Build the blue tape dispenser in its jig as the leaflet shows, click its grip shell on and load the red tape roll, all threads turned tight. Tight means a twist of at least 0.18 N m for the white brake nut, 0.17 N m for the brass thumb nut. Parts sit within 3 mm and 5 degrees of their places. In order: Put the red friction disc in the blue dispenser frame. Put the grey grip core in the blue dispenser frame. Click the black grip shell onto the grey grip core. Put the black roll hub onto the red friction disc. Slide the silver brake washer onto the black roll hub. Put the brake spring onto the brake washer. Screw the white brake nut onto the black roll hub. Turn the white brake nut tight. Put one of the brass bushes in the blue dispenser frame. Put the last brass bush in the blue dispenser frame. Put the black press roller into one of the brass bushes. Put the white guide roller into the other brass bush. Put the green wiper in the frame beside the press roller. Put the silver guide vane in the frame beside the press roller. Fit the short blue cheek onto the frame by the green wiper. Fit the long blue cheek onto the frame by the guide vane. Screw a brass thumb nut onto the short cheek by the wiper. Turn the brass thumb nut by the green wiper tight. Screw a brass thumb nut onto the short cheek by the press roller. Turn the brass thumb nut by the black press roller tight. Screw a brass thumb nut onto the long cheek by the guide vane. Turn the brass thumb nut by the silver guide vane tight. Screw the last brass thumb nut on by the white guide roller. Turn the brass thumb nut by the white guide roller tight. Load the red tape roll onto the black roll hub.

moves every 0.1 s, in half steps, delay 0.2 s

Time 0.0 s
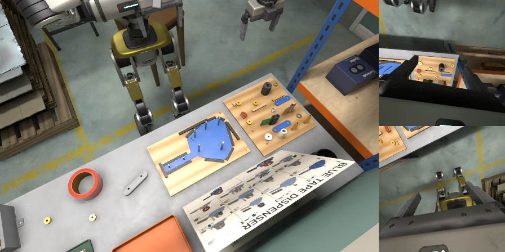C562 R474624404500600500406500465110e409580374 L558645420500600500593500536110e558593492

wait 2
L504500501
L511502501496500501500
L517502504495500503500
L522504505495502505500
L524506504493502506500
L528510503491502504500e506534517
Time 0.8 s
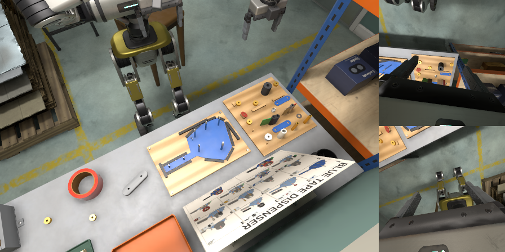C562 R474624404500600500406500465110e409580374 L561646420498600497594503535110e560597494

L532514504489504507500e508540515
L531518500490508509500e511550510
L530524495490510509500e513558503
L526528489490512509500e514562497
L520532482489516507500e515562486
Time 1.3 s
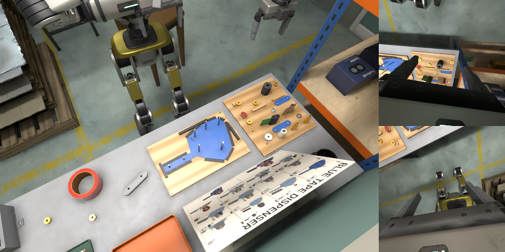C562 R474624404500600500406500465110e409580374 L569650421490599487595514529110e562610497

L515536476489520507500e516562475
L507534463489524507500e514564467
L501532454491528506500e515558453
L495530446492532502500e513546443
L488524437494536500500e510538434
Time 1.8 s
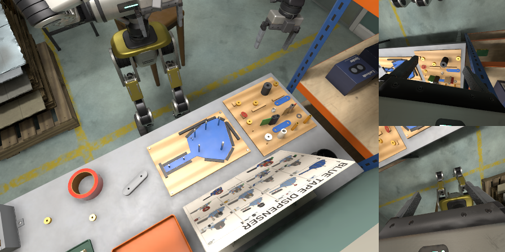C562 R474624404500600500406500465110e409580374 L573659412479596481597523507110e566627489

L482516430495538497500e508530424
L475508426495540495500e504516419
L468502421494542493500e499510416
L459498420496546491500e495502413
L448494418497548488500e491488405
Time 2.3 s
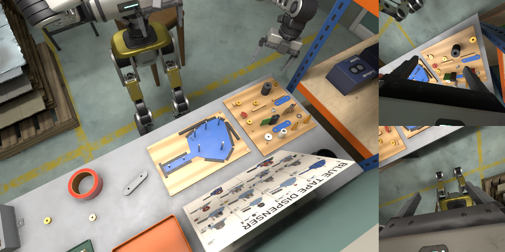C562 R474624404500600500406500465110e409580374 L568663395475596485594521473110e568634472

L445488421499548488500e485478407
L447482429500548485500e479468410
L449476437502544483500e476462420
L455474445501538481500e474462430
L464472454499534482500e475466442
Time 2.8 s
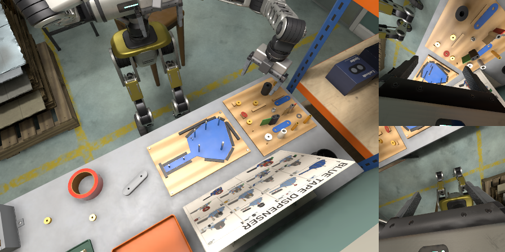C562 R474624404500600500406500465110e409580374 L552659372483598496571509430110e563628443

Re500496500 L470474462500528484500e476466454
L476478471500524485500e479468464
L482480478501518487500e481474472
L488484485502512491500e485480481
L494490491501506496500
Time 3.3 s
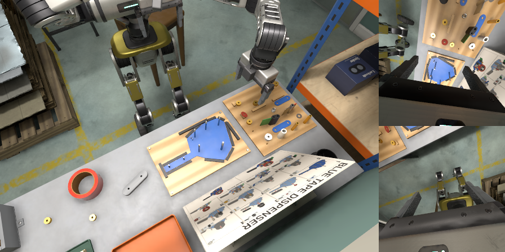C562 R474624404500600500406500465110e409581375 L544652362498600500551501414110e556619430

L497496497500502498500
L500500500
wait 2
L500500500500500500460
L500500500500500500460
L500500500500500500460e500494502
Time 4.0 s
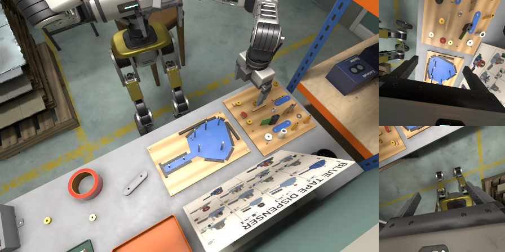C562 R474624404500600500406500465110e409581375 L543651361500600500549500413110e555617429

L500500500500500500460e501492504
L500500500500500500460
L498498500500500500468
hold
L500500500
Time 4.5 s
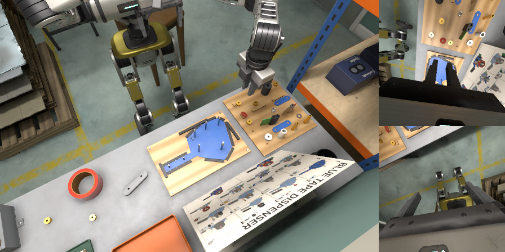C562 R474624404500600500406500465110e409581375 L543651361500600500549500413006e555616429

L500516500
L500556500e508518508
L500590500e511528512
L502606500
L500606500
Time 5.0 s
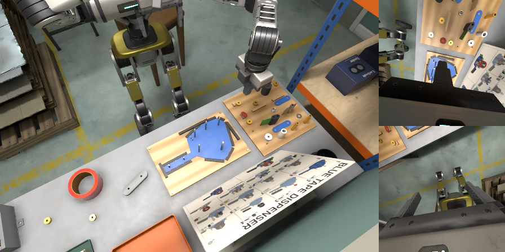C562 R474624404500600500406500465110e409580375 L543656361500600500549500413000e556618430

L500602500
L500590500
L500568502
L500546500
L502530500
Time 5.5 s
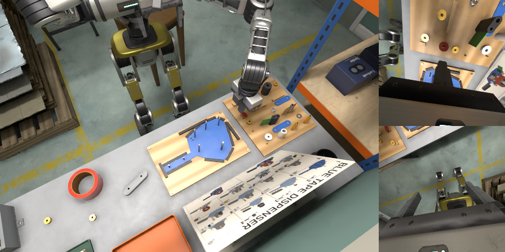C562 R474624404500600500406500465110e409580374 L543686361500600500549500413000e557631432

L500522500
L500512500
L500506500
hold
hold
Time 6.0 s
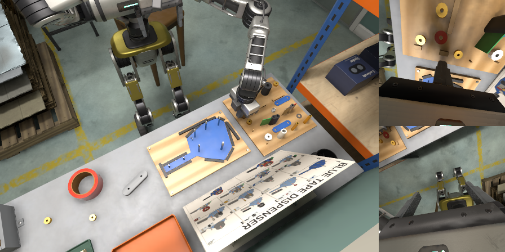C562 R474624404500600500406500465110e409580374 L543693361500600500549500413000e556634432

hold
L503484503500508500540
L511468512500518500540
L533472533500532500528
L550486549500542500500
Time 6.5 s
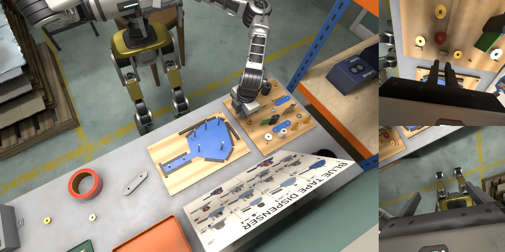C562 R474624404500600500406500465110e409580374 L544691361500600500545500410030e557633432

L544506545500534500500
L527522526500520500500
L511526512500510500500
L503522503
L500516500
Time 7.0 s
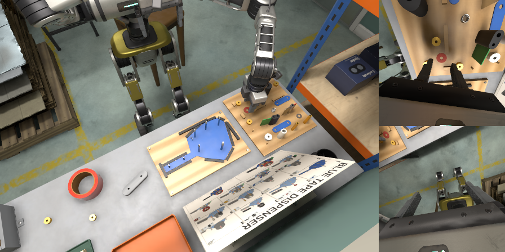C562 R474624404500600500406500465110e409580374 L554692371500600500518500402043e562633443

L500510498
hold
hold
hold
L500512500
L500522500500498502500
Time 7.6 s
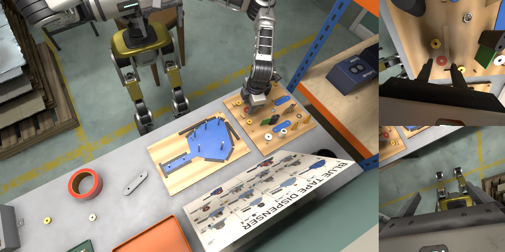C562 R474624404500600500406500465110e409580374 L554694371500600500518500402043e562634443

L500526502
L502520500500500500500
L500512500
hold
hold
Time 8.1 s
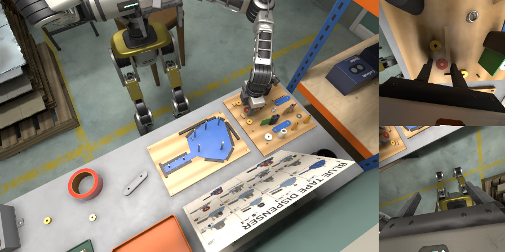C562 R474624404500600500406500465110e409580374 L554699371499600500519500402043e562636442

L500504500500500500481
hold
hold
hold
L500500502
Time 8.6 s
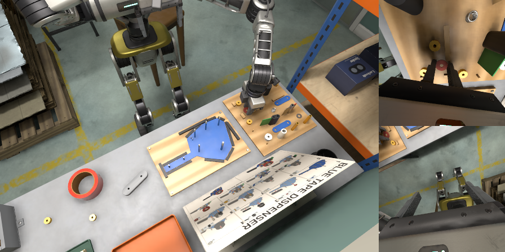C562 R474624404500600500406500465110e409580374 L554699371500600500519500402027e562636442

L500484502500500500496
L500460500
L500428498
L500404500
L499392502
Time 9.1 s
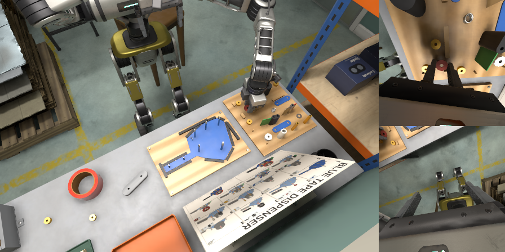C562 R474624404500600500406500465110e409580374 L554690371500600500519500402027e562633443

L494392508e503454497
L471410526
L449434550
L432466567
L424490575502500501500
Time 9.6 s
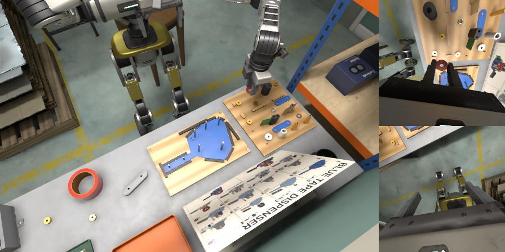C562 R474624404500600500406500465110e409580374 L548664377500600499519499402027e564623446

L423502577
L425504572
L444510555e506500525
L464514536e504500516
L482512517e502502508
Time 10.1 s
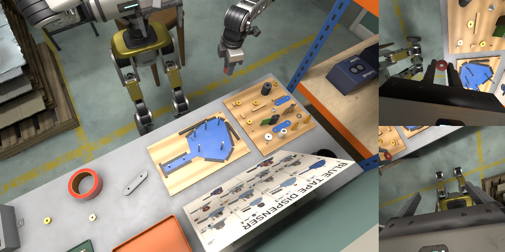C562 R474624404500600500406500465110e409580374 L530663395500600500519499402027e567623454

Le500500502
hold
hold
B500500499
B500500493
B500500480
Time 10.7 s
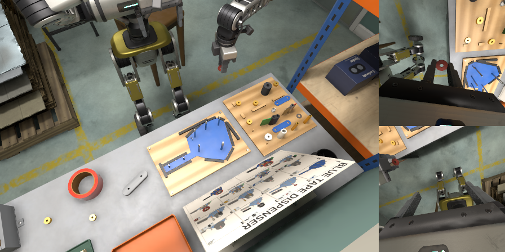C562 R474624404500600500406500465110e409580374 L527665398500600500519500402027e567623456

L498500499 B500500466
R498500499 B500500453
B500500443
B500500435
B500500431
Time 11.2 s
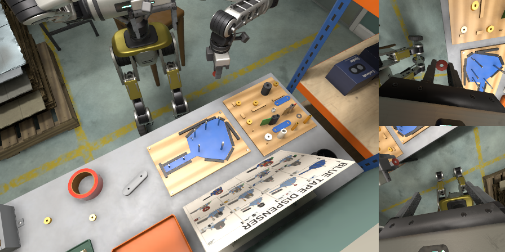C562 R467624400500600500403500476110e397580379 L518665388500600500507500400027e565623437

B500500429
B500500430
B500500434
B500500441
B500500451
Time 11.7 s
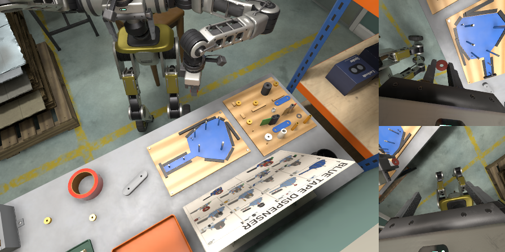C562 R449624394500600500400500503110e376580393 L495665369500600501480501402027e553623405

B500500463
B500500476
B500500490
R502500500 L502500501 B505500498
B515500501
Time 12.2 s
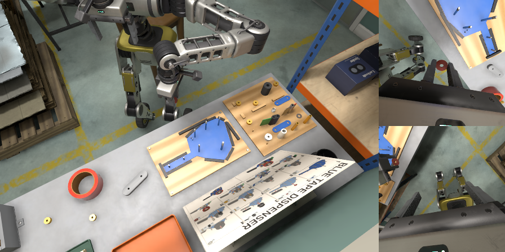C562 R438624393500600500402500518110e367580401 L480665362500600500466500406027e545623391

B527500500
B538500500
B548500500
B555500500
B560500499
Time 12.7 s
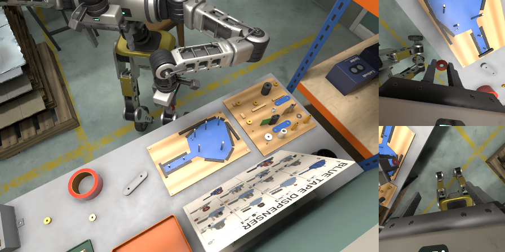C562 R436624380500600500402500517110e365580385 L478665349500600500466500406027e542623375

L500500498 B563500499
B564500500
B562500500
B559500500
B554500499
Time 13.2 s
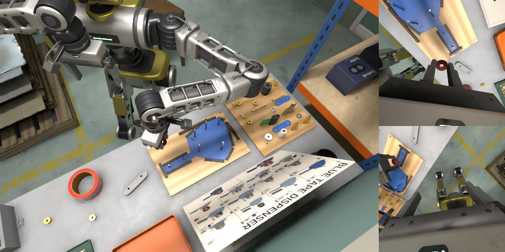C562 R430624346500600500402500518110e359580351 L472665315500600500466500406027e536623340

B548500499
B539500500
B528500500
B516500500
B506500501
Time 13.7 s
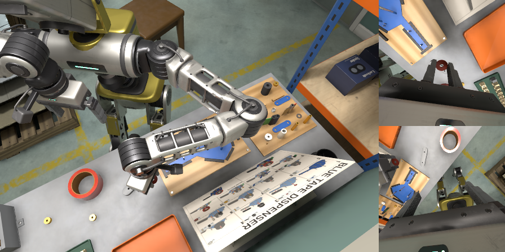C562 R425624319500600500402500518110e354580327 L467665288500600501466501406027e532623316

B501500506
B500500516
B501500527
R502500500 B502500536
B502500545
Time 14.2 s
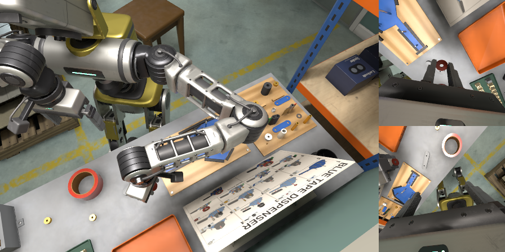C562 R427624317500600500401500514110e357580322 L470665287500600500469500405027e535623320

L502500501 B502500554
B503500561
B503500567
B503500571
B503500575
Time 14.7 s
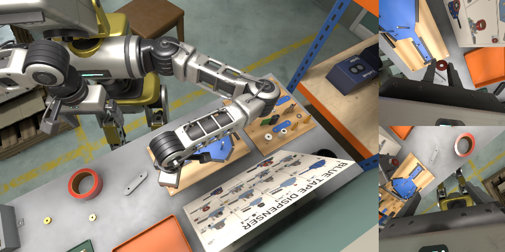C562 R441624318500600500400500494110e372580308 L489665297500600500488500401027e547623344

B503500577
B503500577
B503501576
R500500502 B503501574
B503500571
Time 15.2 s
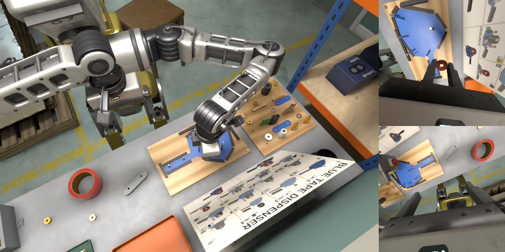C562 R459624324500600500405500468110e392580297 L511665316500600500515500401027e553623373

R500500500 B502500566
B502500559
B502500551
B502500543
B501500534
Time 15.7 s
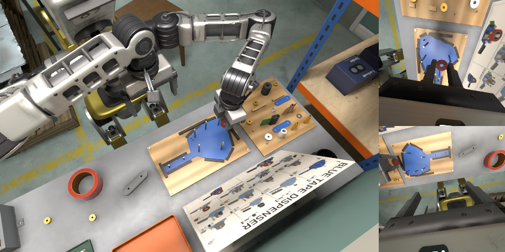C562 R475624335500600500418500443110e421580290 L527665342500600500542500409027e552623410

L500500498 B501500524
B501500513
R500500498
L500500498
hold
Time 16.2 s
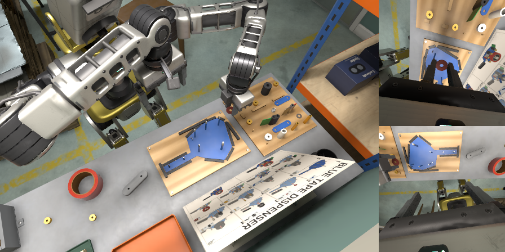C562 R480624339500600500424500435110e429580289 L531665351500600500551500414027e550623420

hold
R488492485500508500500
R470484464500516500500
R449486438500530500500
R431494416500542500500 L499498496
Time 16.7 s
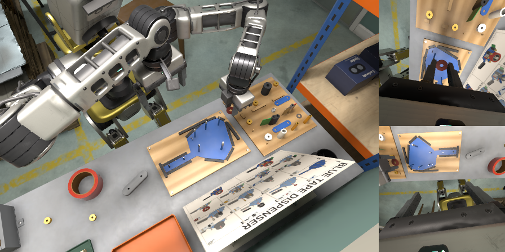C562 R478623337500600500421500439110e425580287 L531665351500600500551500414027e550623419

R423498406500552500500e390508449 L494492485500496500500
R420500405500558500500e385510461 L490484468500490500500
R420500405500560502500e387518469 L482488438500478500500
R423508406500564502500e393526475 L474498412500468500500
R436538419500566502500e408536480 L473522410500466498500
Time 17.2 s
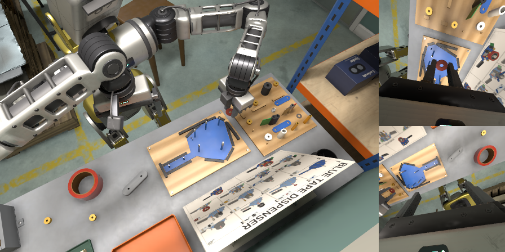C562 R458622313501600500402501480110e395583275 L529663346499600500556500417027e550622410

R451572438499564502500e428544483 L477544423500468498500
R475600467499562502500e457540486 L487552458498476500500
R494616491498558500500 L496548484498486500500
R500622500498552500500 L502538500
R500616500500546500500 L500526502
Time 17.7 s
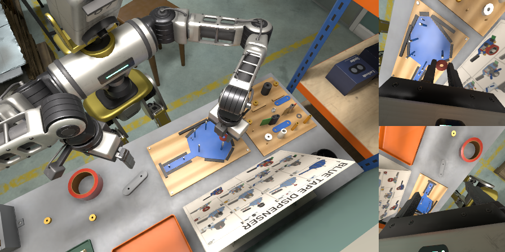C562 R445640297500600500408500540110e379594270 L524672327500600500576500435027e549626394

R500592500500534500500 L500516500
R500562502500520498500e504516493 L500508500
R500530502500508498500
R500508500
L500502500
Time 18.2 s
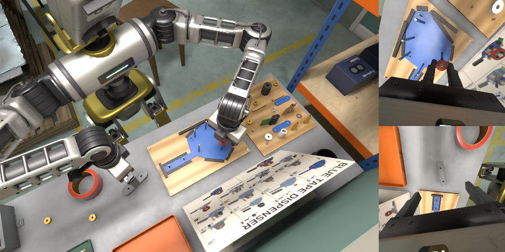C562 R445665297500600500426500567110e380601267 L524677327500600500577500436027e549628394

hold
hold
hold
L502500501
L505504505
L505508505
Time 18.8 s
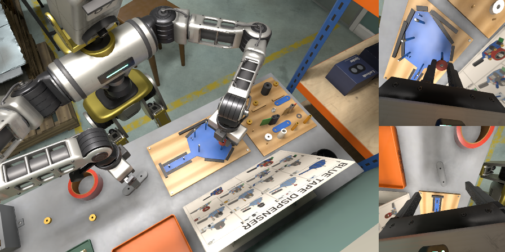C562 R445665297500600500426500567110e380601267 L524677327500600500577500436027e549628395

L503510503
L500510502
L500510500
L500510498
L500508498
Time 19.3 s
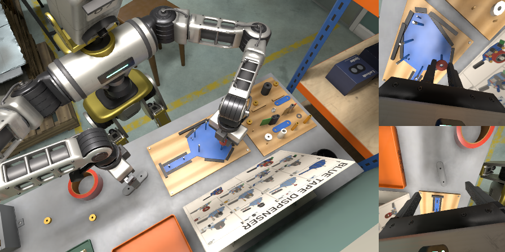C562 R445665297500600500426500567110e380601267 L525680328500600500577500436027e549629396

L500508500
L500506500
L500504500
hold
hold
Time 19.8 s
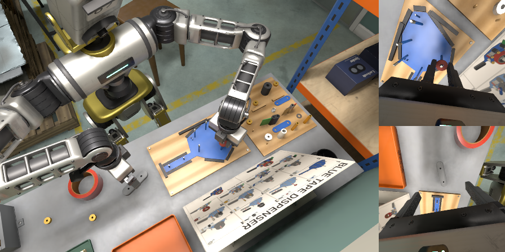C562 R445665297500600500426500567110e380601267 L525682328500600500577500436027e549630396

L500518500
L500538500
L500552500
L500556500498500500500
L500548500
